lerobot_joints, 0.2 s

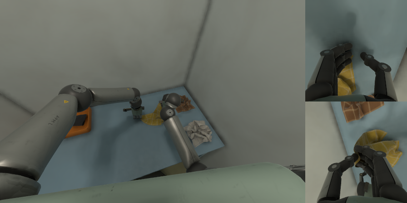R joints 8 -4 -19 106 49 -73 147, 606 -156 964, 60 0 -80, -80 0 -60, 0, tips 0 -3 143, 23 5 145, 0 13 147, -23 4 145. L joints 77 3 -124 60 -49 -9 -29, 618 53 823, 24 4 -97, 97 -2 24, 20, tips 0 20 145, 23 -18 147, 0 -18 147, -23 -18 147. Torso joints 870. Base. Head -7 52. Camera 130 -9 1590, 61 -7 -79, -12 -99 0
{"right_j1.pos": 7.6, "right_j2.pos": -4.1, "right_j3.pos": -18.7, "right_j4.pos": 105.7, "right_j5.pos": 48.7, "right_j6.pos": -73.3, "right_j7.pos": 147.3, "right_grip.pos": 0, "right_thumb_x.pos": 0.0, "right_thumb_y.pos": -3.1, "right_thumb_z.pos": 143.0, "right_index_x.pos": 23.0, "right_index_y.pos": 4.7, "right_index_z.pos": 144.6, "right_middle_x.pos": 0.0, "right_middle_y.pos": 13.4, "right_middle_z.pos": 147.3, "right_ring_x.pos": -23.0, "right_ring_y.pos": 4.4, "right_ring_z.pos": 144.6, "left_j1.pos": 77.1, "left_j2.pos": 3.0, "left_j3.pos": -123.5, "left_j4.pos": 60.1, "left_j5.pos": -49.4, "left_j6.pos": -8.8, "left_j7.pos": -28.7, "left_grip.pos": 16, "left_thumb_x.pos": 0.0, "left_thumb_y.pos": 19.7, "left_thumb_z.pos": 144.6, "left_index_x.pos": 23.0, "left_index_y.pos": -18.1, "left_index_z.pos": 146.7, "left_middle_x.pos": 0.0, "left_middle_y.pos": -18.0, "left_middle_z.pos": 146.5, "left_ring_x.pos": -23.0, "left_ring_y.pos": -18.3, "left_ring_z.pos": 146.9, "t1.pos": 869.8, "forward.pos": 0.0, "left.pos": 0.0, "turn_left.pos": 0.0, "pan.pos": -6.8, "tilt.pos": 51.7}

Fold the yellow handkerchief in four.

{"right_j1.pos": 10.3, "right_j2.pos": -5.9, "right_j3.pos": -16.2, "right_j4.pos": 99.5, "right_j5.pos": 44.9, "right_j6.pos": -73.0, "right_j7.pos": 149.0, "right_grip.pos": 0, "right_thumb_x.pos": 0.0, "right_thumb_y.pos": 2.4, "right_thumb_z.pos": 140.6, "right_index_x.pos": 23.0, "right_index_y.pos": 5.0, "right_index_z.pos": 144.6, "right_middle_x.pos": 0.0, "right_middle_y.pos": 4.4, "right_middle_z.pos": 144.2, "right_ring_x.pos": -23.0, "right_ring_y.pos": 3.8, "right_ring_z.pos": 144.0, "left_j1.pos": 77.3, "left_j2.pos": 4.5, "left_j3.pos": -123.8, "left_j4.pos": 61.9, "left_j5.pos": -49.1, "left_j6.pos": -9.6, "left_j7.pos": -28.6, "left_grip.pos": 16, "left_thumb_x.pos": 0.0, "left_thumb_y.pos": 19.3, "left_thumb_z.pos": 144.6, "left_index_x.pos": 23.0, "left_index_y.pos": -18.0, "left_index_z.pos": 146.8, "left_middle_x.pos": 0.0, "left_middle_y.pos": -17.7, "left_middle_z.pos": 146.7, "left_ring_x.pos": -23.0, "left_ring_y.pos": -22.1, "left_ring_z.pos": 148.3, "t1.pos": 871.0, "forward.pos": -0.1, "left.pos": 0.1, "turn_left.pos": 0.0, "pan.pos": -6.7, "tilt.pos": 51.6}
